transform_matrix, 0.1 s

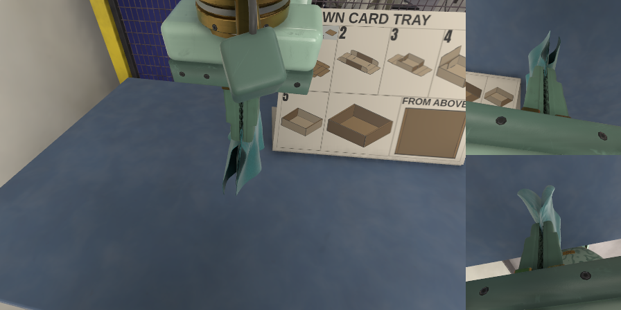R 559 53 219, -16 0 -99, 1 -100 0, 3. L 461 51 215, 18 0 -98, -1 100 0, 3. Base. Head 12 44. Camera 255 19 374, 70 15 -70, 21 -98 0
right matrix: 0.988 0.013 -0.156 0.559 0.013 -1.000 -0.001 0.053 -0.156 -0.001 -0.988 0.219; gripper: 0.003
left matrix: -0.983 -0.005 0.182 0.461 -0.006 1.000 -0.002 0.051 -0.182 -0.003 -0.983 0.215; gripper: 0.003
base: 0.000 0.000 0.000
head: 0.211 0.769

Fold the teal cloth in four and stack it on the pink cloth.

right matrix: 0.987 0.013 -0.157 0.559 0.014 -1.000 0.001 0.052 -0.157 -0.003 -0.988 0.219; gripper: 0.000
left matrix: -0.983 -0.005 0.182 0.461 -0.005 1.000 0.000 0.050 -0.182 -0.001 -0.983 0.215; gripper: 0.000
base: -0.004 -0.059 0.000
